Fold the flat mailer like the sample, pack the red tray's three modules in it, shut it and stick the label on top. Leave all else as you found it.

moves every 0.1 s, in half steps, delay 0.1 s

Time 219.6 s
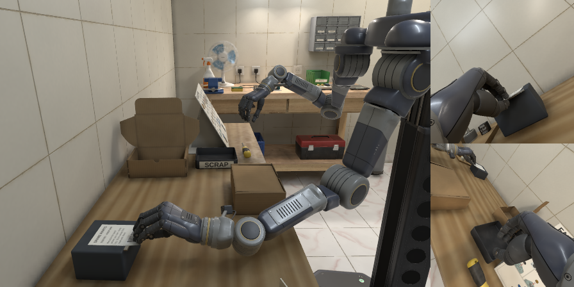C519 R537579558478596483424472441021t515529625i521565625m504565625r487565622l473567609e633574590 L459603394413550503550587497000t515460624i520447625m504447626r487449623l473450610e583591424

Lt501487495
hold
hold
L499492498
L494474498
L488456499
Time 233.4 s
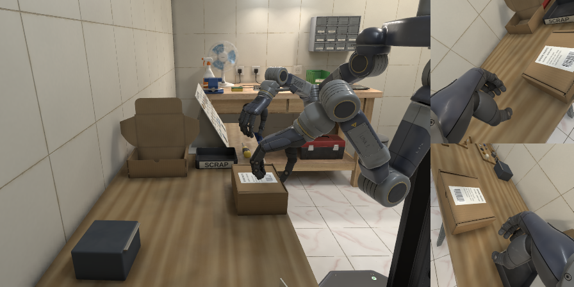C519 R537583523494600496424492435037t515521625i521573625m504573625r487573622l473575609e612563591 L536580421492600504591509459036t515478624i521428625m504428625r488427622l473425610e608589425

R490484593498538501500
R495490557500522500500
R499496518
R500500500502500501500
hold
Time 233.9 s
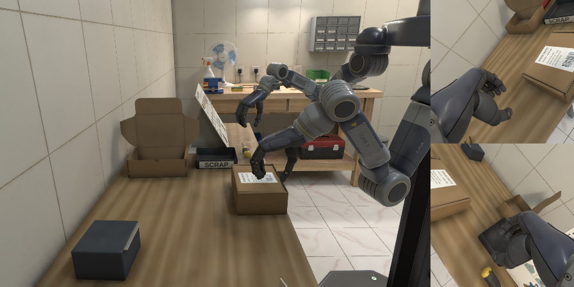C519 R534580542492600496411491456037t515521625i521573625m504573625r487573622l473575609e621563594 L536580421492600504591509459036t515478624i521428625m504428625r488427622l473425610e608589425

R503498497500500500500
hold
L504498501
L506498500
hold
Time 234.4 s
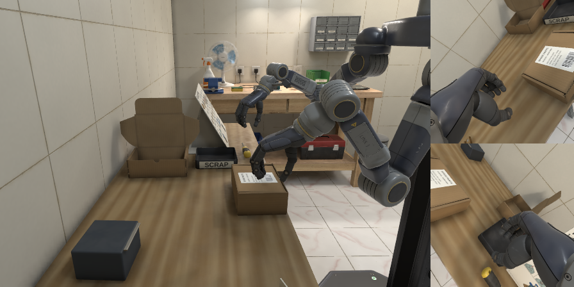C519 R534580541492600496410491456037t515521625i521573625m504573625r487573622l473575609e621563594 L536580421492600504591509459036t515478624i521428625m504428625r488427622l473425610e608589425

hold
hold
hold
hold
hold
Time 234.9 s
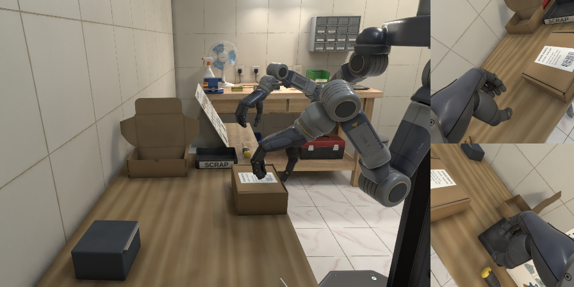C519 R534580541492600496410491456037t515521625i521573625m504573625r487573622l473575609e621563594 L536580421492600504591509459036t515478624i521428625m504428625r488427622l473425610e608589425

hold
hold
hold
hold
hold
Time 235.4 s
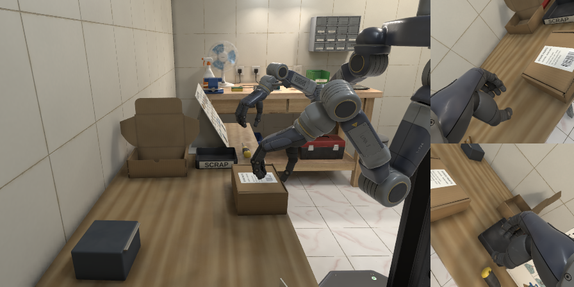C519 R534580541492600496410491456037t515521625i521573625m504573625r487573622l473575609e621563594 L536580421492600504591509459036t515478624i521428625m504428625r488427622l473425610e608589425

done
